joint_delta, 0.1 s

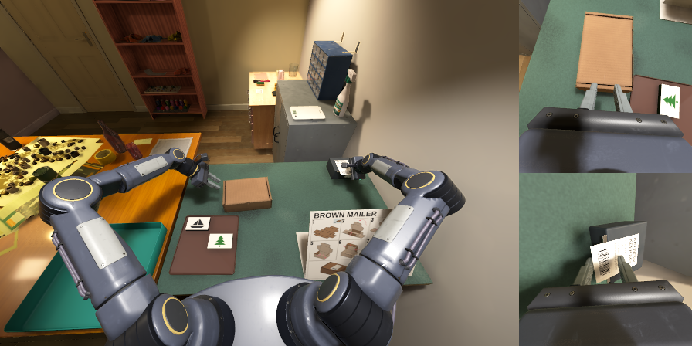R joints 46 56 21 59 -24 29 -115, 637 -548 83, 54 -4 -84, 84 -6 55, 44. L joints 29 58 39 75 -17 56 -85, 574 134 144, 1 -61 -79, -100 -1 0, 30. Torso joints 519. Base. Head -6 48. Camera 52 -9 781, 66 -7 -74, -10 -99 0

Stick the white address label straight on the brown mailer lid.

R499483502505502513503500 B500500500 E501500
